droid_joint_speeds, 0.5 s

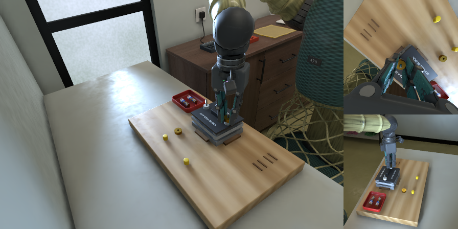R joints 125 6 62 91 -53 -70 28, 700 170 123, 0 0 -100, 65 -76 0, 20. Torso joints 478. Camera 982 591 504, -22 -77 -60, -93 35 -11

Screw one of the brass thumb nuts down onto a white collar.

[0.26, -0.18, -0.36, 0.00, 0.42, 0.25, 1.85, 1.00, 0.001]
